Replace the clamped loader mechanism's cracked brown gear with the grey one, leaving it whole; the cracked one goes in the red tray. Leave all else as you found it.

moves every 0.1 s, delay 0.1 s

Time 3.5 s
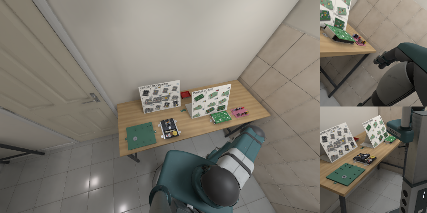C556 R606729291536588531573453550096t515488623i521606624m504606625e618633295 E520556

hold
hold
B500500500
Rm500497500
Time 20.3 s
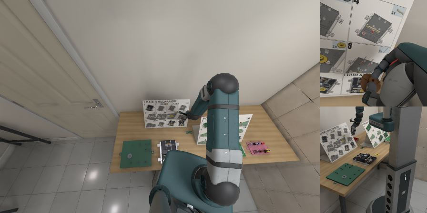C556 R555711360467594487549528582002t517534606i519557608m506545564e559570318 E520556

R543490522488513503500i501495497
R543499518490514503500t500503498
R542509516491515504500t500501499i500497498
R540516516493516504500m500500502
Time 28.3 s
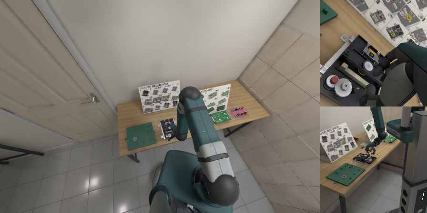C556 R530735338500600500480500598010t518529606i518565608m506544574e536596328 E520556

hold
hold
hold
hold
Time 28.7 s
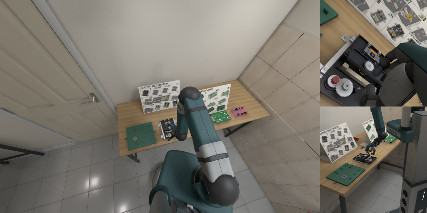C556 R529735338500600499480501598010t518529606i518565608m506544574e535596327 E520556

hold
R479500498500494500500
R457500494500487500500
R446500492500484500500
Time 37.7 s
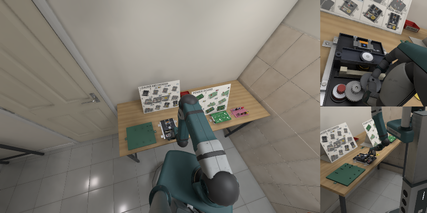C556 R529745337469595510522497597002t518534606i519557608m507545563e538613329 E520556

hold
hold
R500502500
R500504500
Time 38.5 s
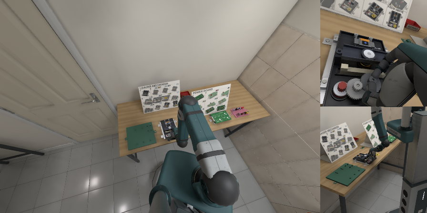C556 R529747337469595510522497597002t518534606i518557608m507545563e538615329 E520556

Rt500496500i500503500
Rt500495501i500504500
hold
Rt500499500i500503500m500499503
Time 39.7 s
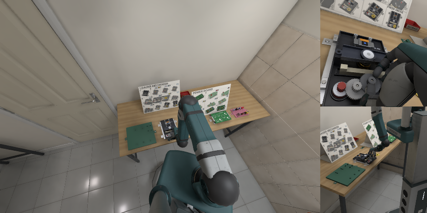C556 R530744338470595510522497597009t518530606i518564608m507544572e539612329 E520556

R538482509497499490500
R546492511496499488500m500500501
R550497512496499487500
R551499513496498488500m500500501
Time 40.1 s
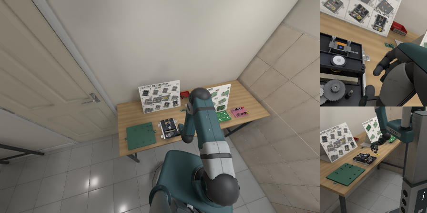C556 R545735341482598507522497598013t518527606i518567608m507544573e551600329 E520556

R549501512495498489500
R538513509496498491500
R525524505498499494500
R512520502499499497500
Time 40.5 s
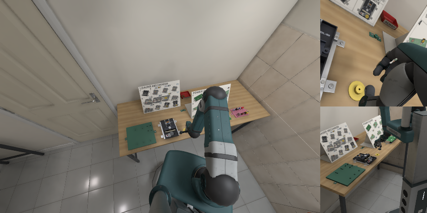C556 R564737346498600501519500598013t518527606i518567608m507544574e565598328 E520556

hold
R502500499500500500500
hold
hold
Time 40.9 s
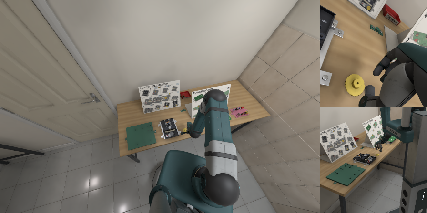C556 R567743346500600500518500598013t518527606i518567608m507544574e568602328 E520556

hold
R497513503500499500500
R494525505500498500500
R495527504
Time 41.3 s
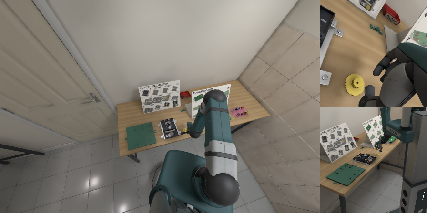C556 R567744347500600500518500598013t518527606i518567608m507544574e567604329 E520556

R497521502
R499512500
R500506499
hold
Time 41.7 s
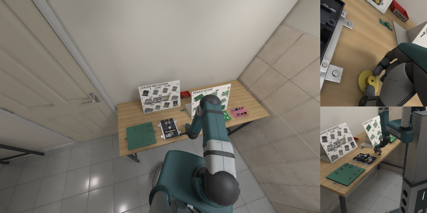C556 R565753347500600500516500599013t518527606i518567608m507544574e566613329 E520556

R500501500
Rt500505500i500495500
hold
hold
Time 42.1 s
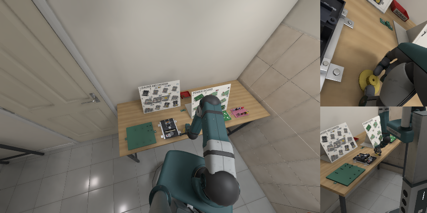C556 R565754347500600500516500599012t518528606i518566607m507544574e566614329 E520556

Ri501495500
Rt500502500
Rt500497500i501495500
Rt500499499i500500499
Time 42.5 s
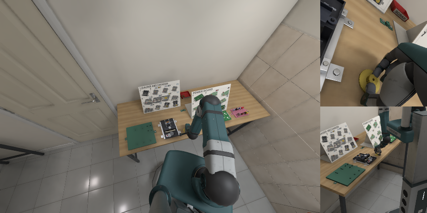C556 R565754347500600500516500599005t518532606i518560608m507544574e566614329 E520556

Rt500502498i500498498m500500498
Rt500506498i500497498m500500497
Rm500500497
Rt501505499i501495499m500500497
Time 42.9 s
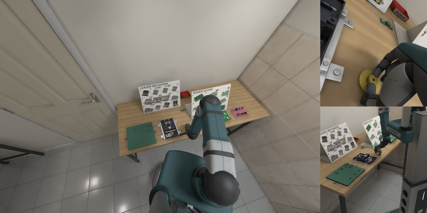C556 R565754347500600500516500599005t518532605i518559607m507544573e566614329 E520556

Rm500500497
Ri501494498m500500497
Rt500505498m500500497
hold
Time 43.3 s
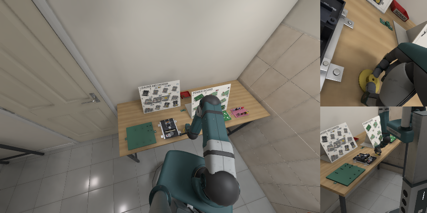C556 R565754347500600500516500599004t518533606i518559608m507544569e566614329 E520556

R500500500m500500497
R500498500
R500495500m500500497
R500492500
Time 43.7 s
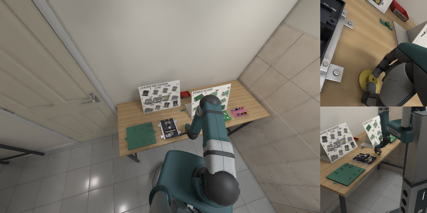C556 R565753347500600500516500599004t518533606i518559608m507544565e566613329 E520556

R500490500
R500486500i501494497m500501498
R500484500
R500489500
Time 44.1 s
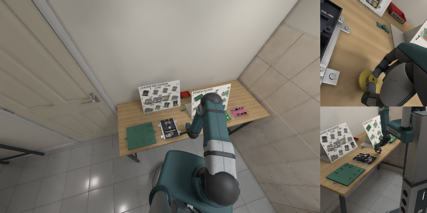C556 R565748347500600500516500599004t518533606i518559608m507544563e566609329 E520556

R500496500
hold
hold
R486483495500496500500
R471468490500492500500
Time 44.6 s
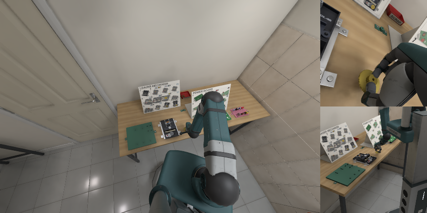C556 R565746347500600500516500599004t518533606i518559608m507545562e566606329 E520556

R459470486500489500500
R453483484500487500500
R451495484500486500500
R455503486500487500500
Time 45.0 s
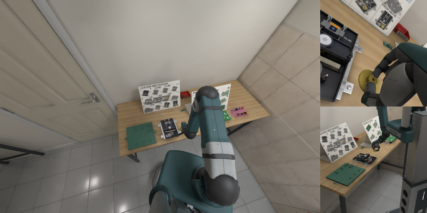C556 R551736342500600500502500600004t518533606i518559608m507545562e554596329 E520556

R469513490500491500500
R485520495
R495516498499499501500
hold
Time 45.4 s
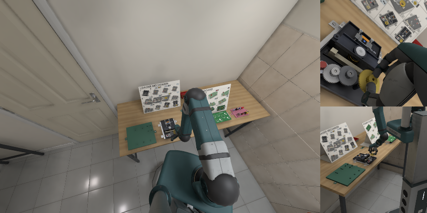C556 R538740338501600500488500599004t518533606i518559608m507545562e543602329 E520556

hold
R499500499
hold
hold
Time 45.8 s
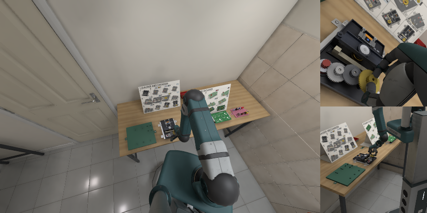C556 R537742338500600499488501599004t518533606i518559608m507545562e542603329 E520556

R500501501
R500503500
R500504500
R500505500
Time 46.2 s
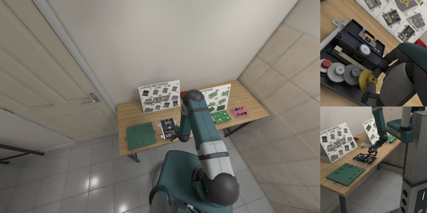C556 R537743338500600499488501599004t518533606i518559608m507545562e542604329 E520556

R500504500
R500503500
hold
hold
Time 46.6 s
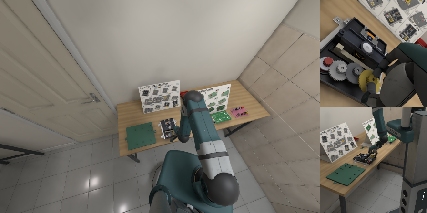C556 R537744338500600499488501599004t518533606i518559608m507545562e542605330 E520556

hold
R500502500
R500504500
hold
R500502501t501503498i501495497
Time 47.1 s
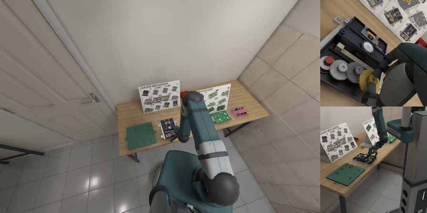C556 R537745338500600499488501599004t517533606i518559608m507545562e542606330 E520556

Rt500501499i500498499
Rt500499500i500501500
Rt500496500i500503500
Rt500495500i500505500
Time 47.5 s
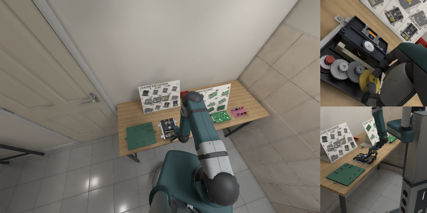C556 R537746338500600499488501599005t517533606i518560608m507545562e542607330 E520556

Rt500496500
Ri499504500m500500501
Rt499500500
Rt500501500i499503500
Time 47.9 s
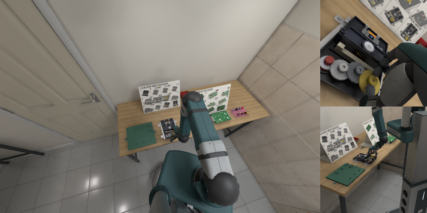C556 R537746338500600499488501599012t517528606i518564608m507545562e542607330 E520556

hold
hold
R501481499
R501463497t500494501i499508501m500499503
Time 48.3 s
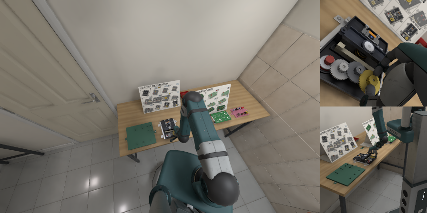C556 R537745338500600499488501599012t517529606i517566608m507545563e542607330 E520556

R502457488500500500500i499506500m500499507
R504461479t499494500m500498507
R505463473t498492500i499507499m500500506
R505467472m500500504
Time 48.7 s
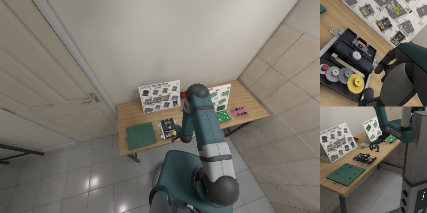C556 R538728332500600500488500599021t517522607i517572608m507543570e543591327 E520556

R503479480t500495500m500501503
Ri500501500
hold
hold
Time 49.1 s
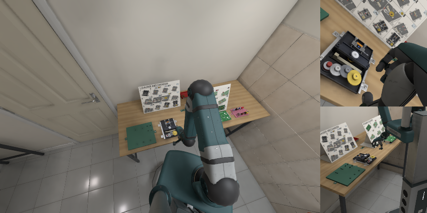C556 R539720326500600500488500599030t516516607i516578607m507544573e543584325 E520556

Rm500500501
hold
hold
hold
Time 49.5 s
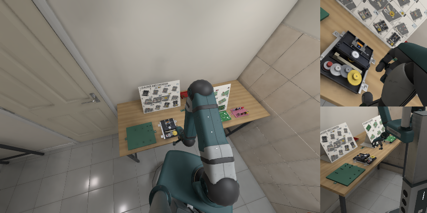C556 R539720326500600500488500599030t516516607i516578607m507544574e543584325 E520556

hold
hold
hold
hold
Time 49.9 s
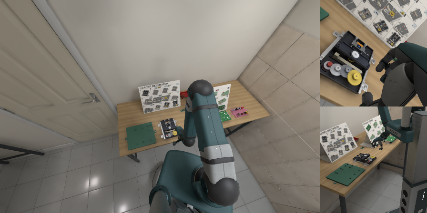C556 R539721326500600500488500599030t516516607i516578607m507544574e543584324 E520556

hold
hold
hold
hold
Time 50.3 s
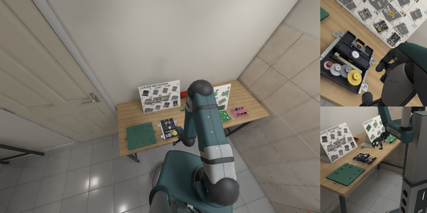C556 R539721326500600500488500599030t516516607i516578607m507544574e543584324 E520556

done
